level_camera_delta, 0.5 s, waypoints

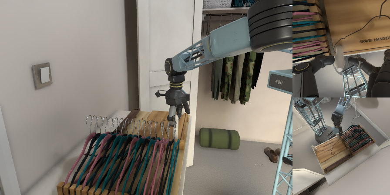R 140 422 944, 3 100 4, 42 -5 90, 36, tips 0 -31 158, 30 124 157, 0 29 160, -30 122 159. Base. Camera 541, 0 30 96, 100 1 0

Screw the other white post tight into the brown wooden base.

R498500499500410500499t500500500i500500501m500501500r500503497
